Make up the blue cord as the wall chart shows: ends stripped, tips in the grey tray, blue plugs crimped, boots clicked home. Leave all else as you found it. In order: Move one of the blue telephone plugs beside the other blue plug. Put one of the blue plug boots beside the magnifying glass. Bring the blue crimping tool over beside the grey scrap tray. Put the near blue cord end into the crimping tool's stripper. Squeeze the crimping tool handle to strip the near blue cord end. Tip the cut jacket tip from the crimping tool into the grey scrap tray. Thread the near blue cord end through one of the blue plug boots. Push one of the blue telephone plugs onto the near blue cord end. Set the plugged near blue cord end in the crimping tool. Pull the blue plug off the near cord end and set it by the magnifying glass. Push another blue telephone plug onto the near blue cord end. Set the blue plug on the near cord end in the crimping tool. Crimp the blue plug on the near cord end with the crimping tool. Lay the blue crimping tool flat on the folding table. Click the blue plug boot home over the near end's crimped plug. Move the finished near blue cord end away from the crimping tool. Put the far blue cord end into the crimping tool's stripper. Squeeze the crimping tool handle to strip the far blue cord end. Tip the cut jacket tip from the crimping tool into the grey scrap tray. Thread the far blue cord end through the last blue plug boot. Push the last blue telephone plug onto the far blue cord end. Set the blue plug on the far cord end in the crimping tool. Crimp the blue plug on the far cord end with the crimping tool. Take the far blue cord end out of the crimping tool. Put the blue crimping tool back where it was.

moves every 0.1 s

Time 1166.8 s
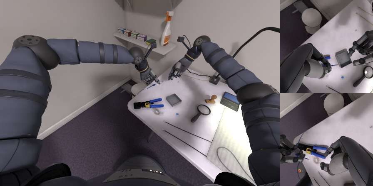C550 R547592364450557435492572569008t515530624i516564626m507543574r490540566l478539560e602563305 L527594357571563469523437425000t515460624i516448626m506455562r490457556l478458551e426532320 E502550

hold
hold
hold
hold
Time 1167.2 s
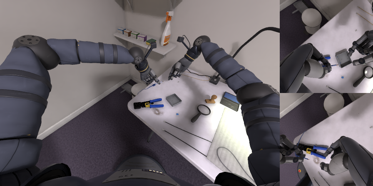C550 R547592364450557435492572569008t515530624i516564626m507543574r490540566l478539560e602563305 L527594357571563469523437425000t515460624i516448626m506455562r490457556l478458551e426532320 E502550

R500500500
hold
hold
hold
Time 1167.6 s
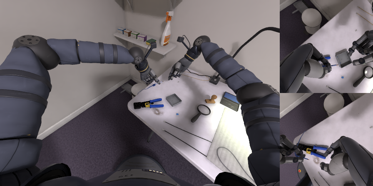C550 R547592364450557435492572569008t515530624i516564626m507543574r490540566l478539560e602563305 L527594357571563469523437425000t515460624i516448626m506455562r490457556l478458551e426532320 E502550

Rt500499500i499501500
Rt500492502i499511502
Rt500477502i499526502
Rt500466500i499535499
